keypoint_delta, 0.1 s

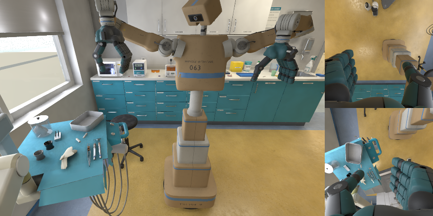R -237 161 763, 1 100 -4, 100 -1 -3, 80, tips 0 -58 181, 43 48 184, 14 48 184, -14 48 184, -43 48 184. L 594 237 831, 1 100 0, -100 1 3, 145, tips 0 87 181, 43 -84 184, 14 -84 184, -14 -84 184, -43 -84 184. Camera 490, 0 45 89, 100 0 0

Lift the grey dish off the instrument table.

R473499490523500490483498490t500511500i500488500m500488500r500488500l500488500 L500500500496500500505500500t500501500i500499500m500499500r500499500l500499500
